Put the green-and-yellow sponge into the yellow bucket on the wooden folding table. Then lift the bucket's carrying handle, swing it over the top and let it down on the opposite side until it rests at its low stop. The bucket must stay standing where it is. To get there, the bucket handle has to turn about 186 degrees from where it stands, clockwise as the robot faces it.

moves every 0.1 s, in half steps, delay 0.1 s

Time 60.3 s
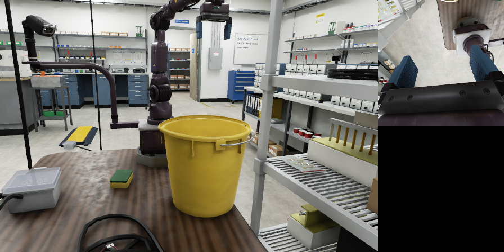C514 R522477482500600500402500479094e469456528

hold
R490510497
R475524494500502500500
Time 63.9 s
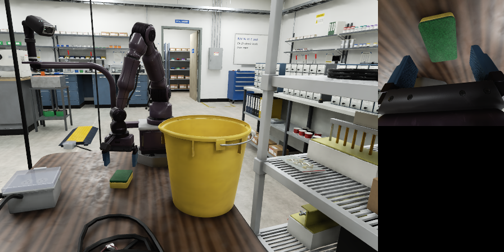C514 R437592463500600500400500502094e459474480

R500556497
R500560497500500500486
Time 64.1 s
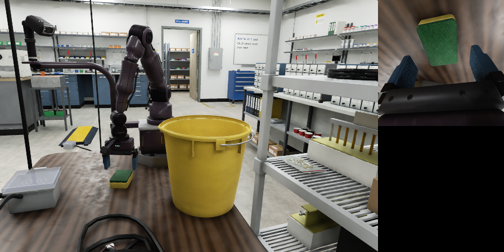C514 R437597462500600500400500502094e456477477

R502552499
R500538500
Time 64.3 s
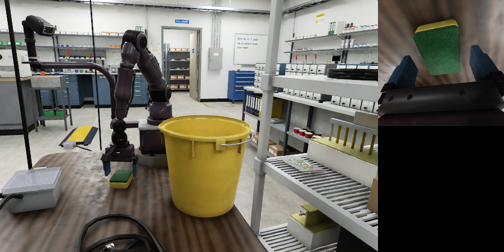C514 R437603462500600501400500502086e451482473

R500520500
hold
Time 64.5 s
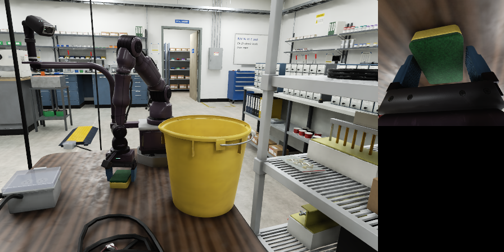C514 R437608462500600501400500502080e448485471

hold
R500500500500500500471
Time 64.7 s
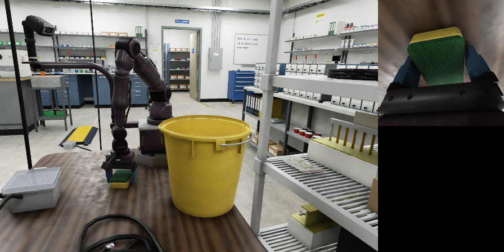C514 R437609462500600500400500502080e447486471

R500500500
hold
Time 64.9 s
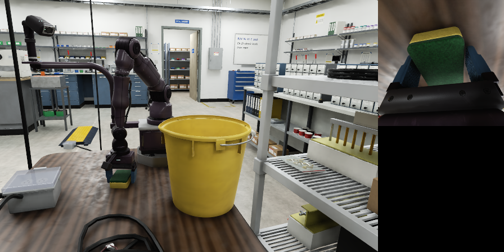C514 R437609462500600500400500502072e447486471

hold
hold
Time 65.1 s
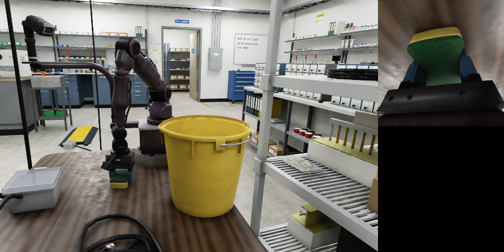C514 R437609462500600500400500502053e447486471

R500500500500500500497
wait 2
R500474500
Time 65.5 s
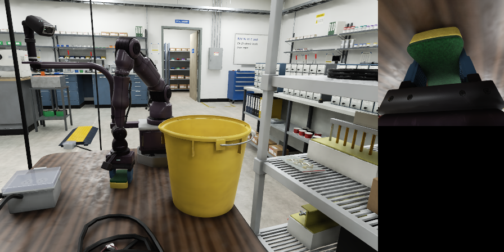C514 R437609462500600500400500503053e447486471

R500444500
R503418498500498500500e570440537
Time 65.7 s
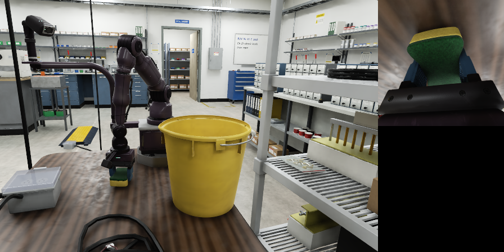C514 R437605462500600500400500502053e449484472

R508406497500496500500e582436549
R514398492500496500500
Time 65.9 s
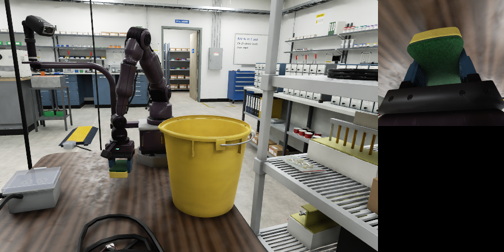C514 R438595462500600500400500501053e456478476

R518398491500496500500
R521398492500494500500
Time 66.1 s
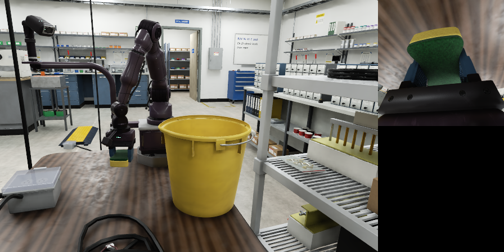C514 R439584461500600500400500500053e464471483

R524398489
R528400487502496499500
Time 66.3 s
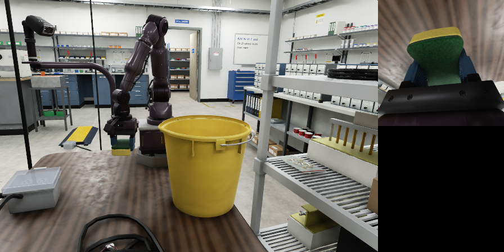C514 R442573460500600500400500498053e470465492

R532402486502494499500
R540404483500494500500
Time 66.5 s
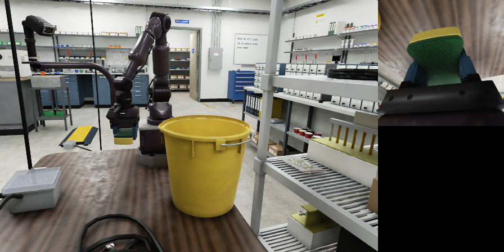C514 R445562459500600500400500496053e472461501

R546408478500494500500
R557416472501494502500
